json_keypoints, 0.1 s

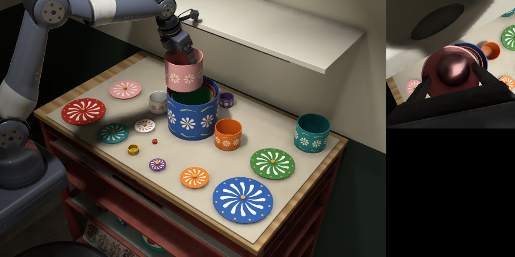R 627 -180 272, 35 -7 -93, -20 -98 0, 100. Base. Camera -368 -1011 1038, 60 48 -64, 62 -78 0
{"arm": {"points": [584.8, -171.5, 384.6, 638.9, -121.4, 272.5, 614.6, -238.7, 272.4]}, "base": [0.0, 0.0, 0.000]}

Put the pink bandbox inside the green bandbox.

{"arm": {"points": [586.8, -203.8, 372.4, 640.6, -153.2, 259.7, 613.6, -272.5, 259.7]}, "base": [0.0, -0.1, 0.000]}
